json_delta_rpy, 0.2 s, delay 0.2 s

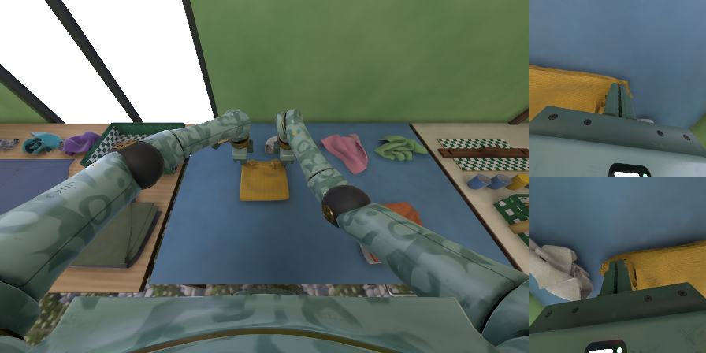R 599 -77 823, 12 0 -99, -99 0 -12, 3. L 605 87 822, 12 1 -99, 99 2 12, 2. Base. Head 0 54. Camera 137 0 1370, 58 0 -81, 0 -100 0

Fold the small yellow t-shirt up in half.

{"right": {"position": {"x": 2.4, "y": -0.2, "z": -1.0}, "rotation": {"roll": 0.0, "pitch": -0.2, "yaw": 0.0}, "grip": 0.13}, "left": {"position": {"x": 1.8, "y": 0.3, "z": -1.5}, "rotation": {"roll": 0.0, "pitch": -0.4, "yaw": 0.0}, "grip": 0.11}}
